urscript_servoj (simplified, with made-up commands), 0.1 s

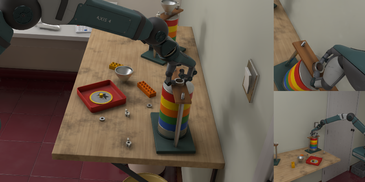R joints -34 42 71 30 0, 638 412 206, 0 0 -100, 83 56 0, 15, tips 17 25 107, 17 67 108, 7 44 63. Torso joints 665. Base. Camera 654 -562 815, -13 82 -55, 98 19 5
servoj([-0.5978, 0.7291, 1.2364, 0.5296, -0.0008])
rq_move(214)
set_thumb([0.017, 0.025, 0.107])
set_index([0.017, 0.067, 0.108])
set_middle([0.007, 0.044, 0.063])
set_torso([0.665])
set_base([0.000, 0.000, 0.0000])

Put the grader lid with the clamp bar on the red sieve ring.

servoj([-0.5990, 0.7200, 1.2526, 0.5228, 0.0004])
rq_move(254)
set_thumb([0.015, 0.030, 0.104])
set_index([0.019, 0.060, 0.105])
set_middle([0.007, 0.045, 0.063])
